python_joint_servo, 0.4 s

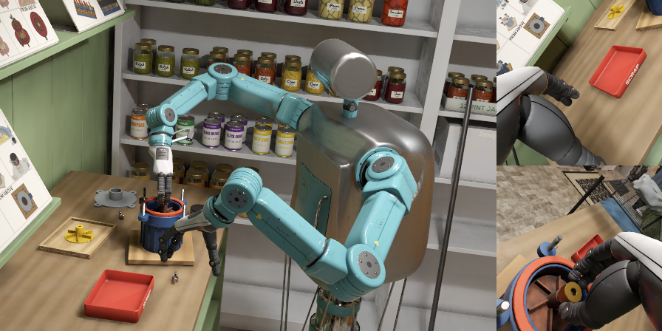R joints 114 50 -117 97 128 -48 -49, 486 -189 1027, 0 -1 -100, 20 98 -1, 28, tips 15 25 124, 24 69 126, 6 68 125. L joints 61 48 -26 95 77 -90 -15, 529 291 1091, 0 0 -100, -71 71 0, 96, tips 15 12 123, 21 -106 124, 4 -106 125. Torso joints 336. Base. Camera 861 1459 1760, -33 -88 -35, -94 31 9
right.servo_j([1.989, 0.881, -2.050, 1.701, 2.228, -0.835, -0.856])
right.gripper.move(0.028)
right.move_thumb(0.015, 0.025, 0.124)
right.move_index(0.024, 0.069, 0.126)
right.move_middle(0.006, 0.068, 0.125)
left.servo_j([1.056, 0.838, -0.452, 1.666, 1.345, -1.567, -0.264])
left.gripper.move(0.096)
left.move_thumb(0.015, 0.012, 0.123)
left.move_index(0.021, -0.106, 0.124)
left.move_middle(0.004, -0.106, 0.125)
torso.move(0.336)
base.move(0.000, 0.000, 0.000)

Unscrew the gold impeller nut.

right.servo_j([2.275, 0.857, -2.399, 1.972, 1.706, -0.478, 0.163])
right.gripper.move(0.029)
right.move_middle(0.006, 0.069, 0.125)
left.servo_j([1.053, 0.838, -0.453, 1.666, 1.343, -1.565, -0.264])
